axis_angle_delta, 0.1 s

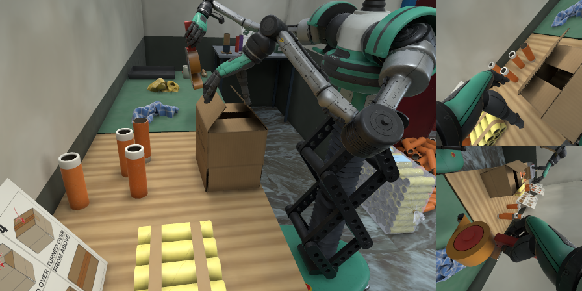R 541 -512 379, 59 1 -81, -14 99 -9, 16, tips 17 32 124, 23 63 125, 4 62 125, -12 59 121, -28 59 109. L 472 131 328, 0 0 -100, -95 31 -1, 96, tips 15 10 124, 21 -101 126, 4 -103 125, -13 -104 122, -28 -102 104. Base. Camera 619 915 599, -14 -87 -47, -99 14 4

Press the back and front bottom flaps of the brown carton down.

right position: -0.1 -0.1 0.2; rotation: -0.41 0.09 0.91 1.5; gripper: 0.1; thumb: 0.3 4.0 -2.2; index: -0.3 -2.3 -1.0; middle: 0.0 -1.0 -0.4; ring: 0.1 -0.1 0.0; little: 0.0 0.0 0.0
left position: -0.1 0.0 0.0; thumb: 0.0 0.0 0.0; index: 0.0 -0.2 -0.1; middle: 0.0 0.0 0.0; ring: 0.0 0.0 0.0; little: 0.0 0.1 0.0
base: 0.0 0.0 0.0
